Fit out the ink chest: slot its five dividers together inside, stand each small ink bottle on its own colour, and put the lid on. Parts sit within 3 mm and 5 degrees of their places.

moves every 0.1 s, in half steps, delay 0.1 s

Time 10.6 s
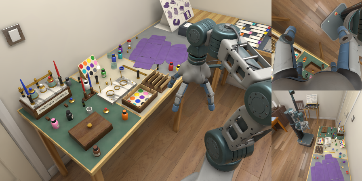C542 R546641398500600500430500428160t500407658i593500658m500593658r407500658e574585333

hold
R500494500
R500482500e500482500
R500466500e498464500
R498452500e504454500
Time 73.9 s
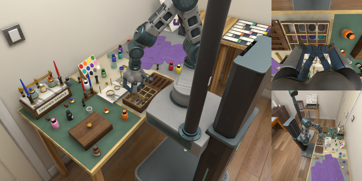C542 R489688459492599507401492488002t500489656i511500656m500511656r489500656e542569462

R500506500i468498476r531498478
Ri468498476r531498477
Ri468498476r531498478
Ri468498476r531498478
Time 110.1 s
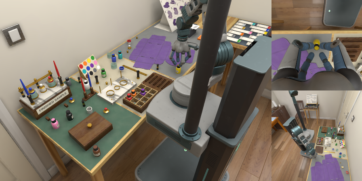C542 R561690526500600500401500488031t500475657i525500657m500525657r475500657e576571481

R502522500e501514514
R500524500t500505500i496500500m500495500r505500500
R500522500
R498518500t500505500i496500500r505500500
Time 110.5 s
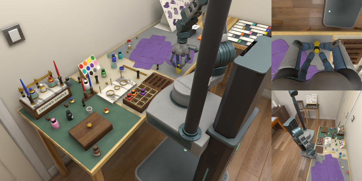C542 R561695526500600499401500487026t500478658i523500657m500523657r477500657e576573484

R500510500t500505500i495500500m500495500r505500500
Rt500505500m500495500r505500500
Rt500501500i495500500m500495500r505500500
Rt500502499i499500499m500498499r502500499
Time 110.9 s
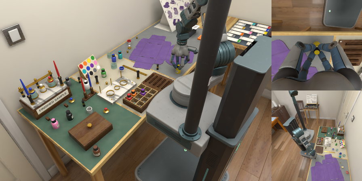C542 R561696526500600499401500487018t500482658i519500658m500519658r482500658e575574485

Rt500507496i491500495m500490495r510500495
Rt500513493i483500490m500482490r518500490
R500498500t500516492i478500488m500477487r522500487
R500484500
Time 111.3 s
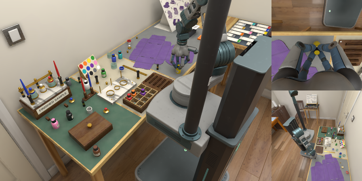C542 R561697526500600499401500487015t500484657i517500657m500518657r483500657e575574485

R498468500t500514493m500478487
R496444498
R491426493
R476416481
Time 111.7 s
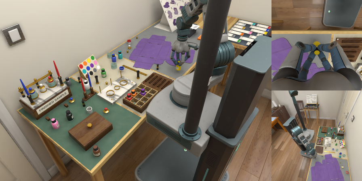C542 R561688526500600500401500487014t500484657i517500657m500517657r483500657e576571481

R459416468
R440428456
R429444445
R422462438
